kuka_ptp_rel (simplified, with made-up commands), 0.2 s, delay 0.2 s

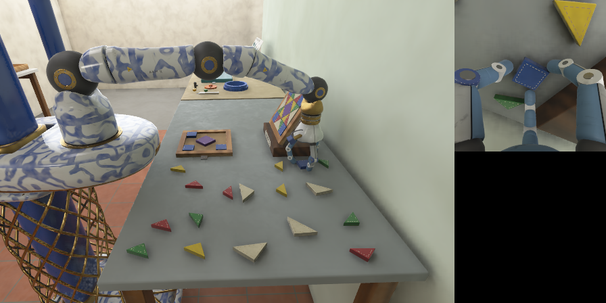R joints -7 80 3 32 -3 66 -90, 710 84 17, 2 0 -100, -13 99 0, 55, tips 0 -36 146, 30 18 147, -31 17 147. Torso joints 581. Base. Camera 436 -645 470, 1 87 -49, 100 -2 -1

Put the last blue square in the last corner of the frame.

GRIP(36.0)
SET_thumb({thumb_x 0.0, thumb_y 4.5, thumb_z 0.1})
SET_index({index_x -4.9, index_y -3.0, index_z 0.0})
SET_middle({middle_x 5.0, middle_y -2.5, middle_z 0.0})
